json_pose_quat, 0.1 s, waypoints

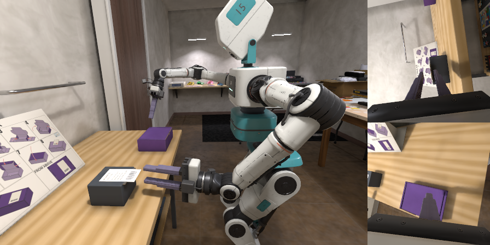R 589 -71 944, 20 37 -91, 5 -93 -37, 0. L 474 455 880, 98 -18 4, 4 -1 -100, 34. Base. Camera 302 1004 1206, 9 -96 -27, -100 -8 -4
{"right": {"position": [0.589, -0.071, 0.944], "rotation": [0.190, -0.976, -0.004, -0.105], "gripper": 0.000}, "left": {"position": [0.474, 0.455, 0.880], "rotation": [0.463, -0.444, 0.532, -0.553], "gripper": 0.034}, "base": [0.000, 0.000, 0.000]}

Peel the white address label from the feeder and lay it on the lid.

{"right": {"position": [0.588, -0.071, 0.944], "rotation": [0.189, -0.976, -0.006, -0.104]}, "left": {"position": [0.482, 0.455, 0.879], "rotation": [0.462, -0.446, 0.531, -0.552], "gripper": 0.024}, "base": [0.000, 0.000, -0.001]}
